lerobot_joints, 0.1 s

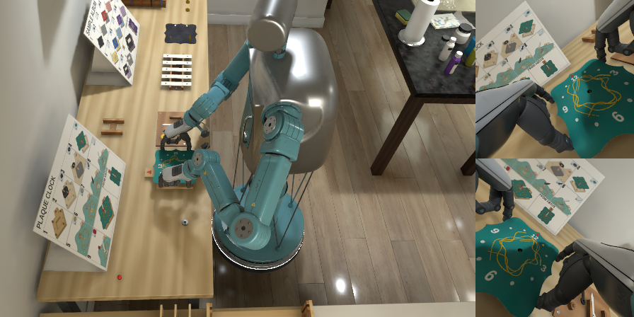R joints 33 2 -62 114 -7 -102 62, 392 47 52, 0 10 -99, 100 1 0, 50, tips 13 -1 124, 14 94 125, 6 34 76. L joints 39 62 -61 138 21 -74 76, 390 206 50, 0 -12 -99, -100 -1 0, 50, tips 13 1 124, 14 -94 125, 6 -34 76. Torso joints 307. Base. Camera 313 1066 1333, -9 -60 -79, -100 4 8
{"right_j1.pos": 32.7, "right_j2.pos": 1.9, "right_j3.pos": -61.5, "right_j4.pos": 113.8, "right_j5.pos": -7.0, "right_j6.pos": -102.2, "right_j7.pos": 62.2, "right_grip.pos": 52, "right_thumb_x.pos": 13.1, "right_thumb_y.pos": -0.5, "right_thumb_z.pos": 124.1, "right_index_x.pos": 14.0, "right_index_y.pos": 94.5, "right_index_z.pos": 125.3, "right_middle_x.pos": 5.5, "right_middle_y.pos": 34.4, "right_middle_z.pos": 76.2, "left_j1.pos": 38.5, "left_j2.pos": 61.6, "left_j3.pos": -61.4, "left_j4.pos": 137.9, "left_j5.pos": 21.1, "left_j6.pos": -74.0, "left_j7.pos": 76.4, "left_grip.pos": 52, "left_thumb_x.pos": 12.9, "left_thumb_y.pos": 0.8, "left_thumb_z.pos": 124.4, "left_index_x.pos": 14.3, "left_index_y.pos": -94.0, "left_index_z.pos": 125.4, "left_middle_x.pos": 5.6, "left_middle_y.pos": -34.1, "left_middle_z.pos": 75.9, "t1.pos": 307.4, "forward.pos": 0.0, "left.pos": 0.0, "turn_left.pos": 0.0}

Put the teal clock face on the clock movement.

{"right_j1.pos": 32.2, "right_j2.pos": 2.1, "right_j3.pos": -61.7, "right_j4.pos": 113.2, "right_j5.pos": -7.1, "right_j6.pos": -101.1, "right_j7.pos": 62.5, "right_grip.pos": 52, "right_thumb_x.pos": 15.9, "right_thumb_y.pos": -1.0, "right_thumb_z.pos": 124.3, "right_index_x.pos": 15.2, "right_index_y.pos": 94.3, "right_index_z.pos": 125.5, "right_middle_x.pos": 5.5, "right_middle_y.pos": 34.4, "right_middle_z.pos": 76.3, "left_j1.pos": 37.9, "left_j2.pos": 61.4, "left_j3.pos": -61.8, "left_j4.pos": 137.4, "left_j5.pos": 20.1, "left_j6.pos": -73.3, "left_j7.pos": 76.5, "left_grip.pos": 52, "left_thumb_x.pos": 15.4, "left_thumb_y.pos": 0.4, "left_thumb_z.pos": 125.0, "left_index_x.pos": 15.3, "left_index_y.pos": -93.5, "left_index_z.pos": 125.9, "left_middle_x.pos": 5.6, "left_middle_y.pos": -34.0, "left_middle_z.pos": 75.9, "t1.pos": 307.4, "forward.pos": 0.0, "left.pos": 0.0, "turn_left.pos": 0.0}
